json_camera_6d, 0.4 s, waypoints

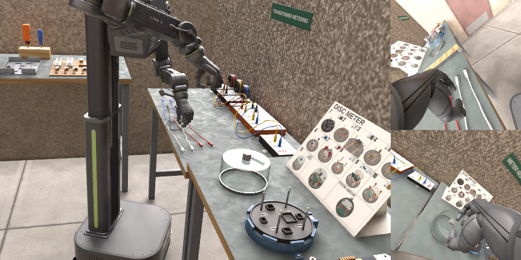R 43 -134 1250, -8 91 40, 100 7 5, 12, tips 14 22 91, 14 57 92, 5 37 62, -8 34 55, -18 33 50. L -61 -18 1661, -8 91 40, -45 -40 80, 11, tips 15 -22 90, 14 -56 92, 5 -36 63, -8 -34 56, -18 -33 50. Base. Camera 731, 8 -91 -40
{"right": {"position": [0.043, -0.134, 1.250], "rotation": [-0.015, -0.406, 0.914, 0.997, 0.066, 0.046], "gripper": 0.012, "thumb": [0.014, 0.022, 0.091], "index": [0.014, 0.057, 0.092], "middle": [0.005, 0.037, 0.062], "ring": [-0.008, 0.034, 0.055], "little": [-0.018, 0.033, 0.050]}, "left": {"position": [-0.061, -0.018, 1.661], "rotation": [-0.889, 0.115, -0.442, -0.450, -0.395, 0.801], "gripper": 0.011, "thumb": [0.015, -0.022, 0.090], "index": [0.014, -0.056, 0.092], "middle": [0.005, -0.036, 0.063], "ring": [-0.008, -0.034, 0.056], "little": [-0.018, -0.033, 0.050]}, "base": [0.000, 0.000, 0.000]}

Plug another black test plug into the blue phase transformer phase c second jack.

{"right": {"position": [0.044, -0.135, 1.252], "rotation": [-0.015, -0.406, 0.914, 0.997, 0.067, 0.046], "gripper": 0.012, "thumb": [0.014, 0.021, 0.091], "index": [0.015, 0.057, 0.092], "middle": [0.005, 0.037, 0.062], "ring": [-0.008, 0.033, 0.055], "little": [-0.018, 0.033, 0.050]}, "left": {"position": [-0.061, -0.018, 1.661], "rotation": [-0.889, 0.114, -0.443, -0.450, -0.395, 0.801], "gripper": 0.012, "thumb": [0.015, -0.023, 0.091], "index": [0.014, -0.056, 0.092], "middle": [0.005, -0.036, 0.062], "ring": [-0.008, -0.034, 0.056], "little": [-0.018, -0.033, 0.050]}, "base": [-0.024, 0.081, 0.000]}
